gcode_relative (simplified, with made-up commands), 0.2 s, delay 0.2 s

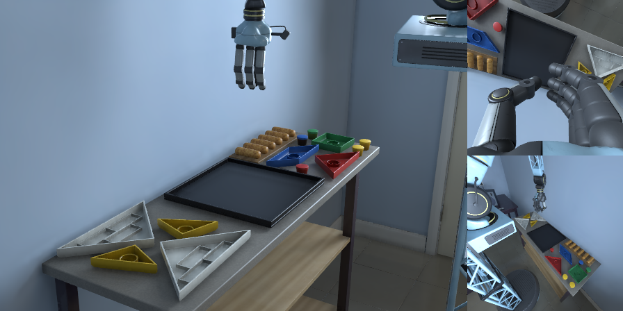R 577 96 383, 0 -1 -100, -11 99 -1, 10, tips 0 -18 174, 30 15 177, 0 15 177, -30 15 177. Camera -6 1749 805, 34 -87 -35, -93 -36 0

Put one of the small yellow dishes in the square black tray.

G91 G1 X12.3 Y52.9 Z0.5 A0.2 B0.3 C0.4 S14.9
M100 (thumb) 0.0 -3.9 1.9
M100 (index) 0.0 4.2 0.6
M100 (middle) 0.0 4.2 0.6
M100 (ring) 0.0 4.2 0.6
